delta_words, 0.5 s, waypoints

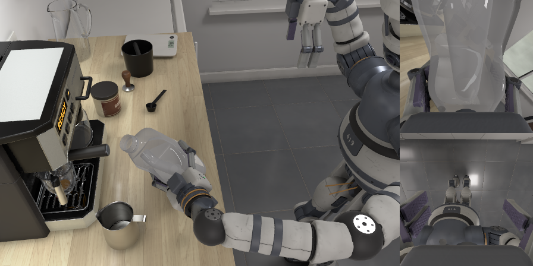R 245 449 738, 0 100 0, -11 0 99, 120. L -70 620 531, -40 20 89, 65 -62 44, 84. Camera 1648, 0 70 71, 100 0 0

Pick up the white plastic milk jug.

R right 1 L right 16 near 19 tipaway 11 ccw 2 tipright 15 close 6
